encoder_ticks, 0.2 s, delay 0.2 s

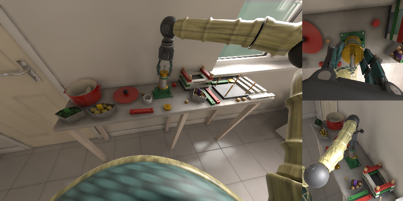R joints 116 22 80 94 -66 -88 -110, 716 59 191, 0 1 -100, 0 -100 -1, 57. Torso joints 489. Camera 129 17 519, 69 15 -71, 21 -98 0
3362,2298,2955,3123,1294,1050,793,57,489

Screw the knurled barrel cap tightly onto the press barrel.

3411,2289,2891,3125,1333,1094,1291,48,489
